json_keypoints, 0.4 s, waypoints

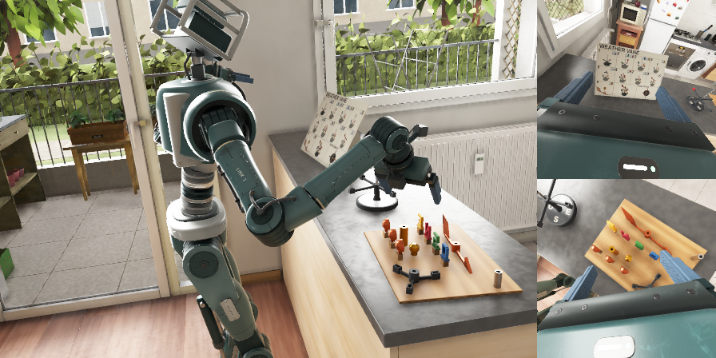R 452 -438 191, 46 34 -82, 59 -81 -1, 110. L 275 554 371, 95 -7 -29, -7 -100 0, 110. Base. Camera -75 -1347 612, 19 92 -33, 97 -23 -9
{"right": {"points": [397.1, -479.8, 289.3, 413.4, -386.0, 191.5, 490.3, -490.8, 190.2]}, "left": {"points": [160.1, 562.4, 405.7, 270.1, 489.6, 370.6, 279.2, 619.3, 371.2]}, "base": [0.0, 0.0, 0.000]}

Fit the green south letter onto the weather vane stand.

{"right": {"points": [419.2, -484.9, 281.3, 436.4, -404.2, 182.8, 499.7, -470.8, 182.2]}, "left": {"points": [160.4, 561.9, 405.6, 270.4, 489.2, 370.5, 279.6, 618.9, 371.1]}, "base": [0.3, 0.2, 0.000]}
